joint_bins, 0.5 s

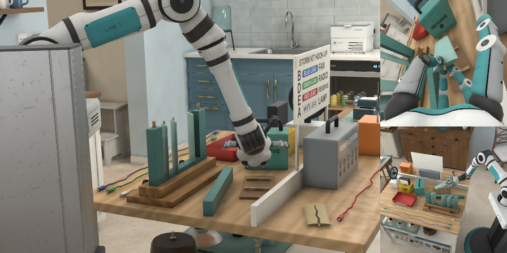R joints 68 63 95 104 56 24, 479 -503 128, 90 -7 -44, -44 3 -90, 6, tips 0 -14 146, 92 -30 144, 6 8 147, -6 7 147, -91 -29 144. Torso joints 867. Base. Camera -1334 -474 620, 97 9 -21, 8 -100 -4

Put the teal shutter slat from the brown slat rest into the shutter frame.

120 100 153 126 113 108 0 128 128 128 127 128 128 128 128 128 128 129 128 129 129 129 128 128 128 128
